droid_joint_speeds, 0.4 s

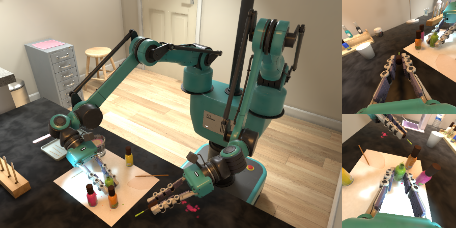R joints 9 72 121 60 96 86, 749 -65 24, 2 87 -50, 100 -2 0, 25. L joints 7 51 159 63 40 112, 734 116 54, 83 -48 -30, -50 -87 0, 17. Torso joints 19. Camera 1088 420 644, -68 -50 -54, -59 81 1

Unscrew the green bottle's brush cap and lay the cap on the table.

[0.00, 0.00, 0.00, 0.00, 0.00, 0.00, 1.00, 0.01, 0.15, 0.10, 0.03, 0.00, -0.01, 1.00, 0.000]
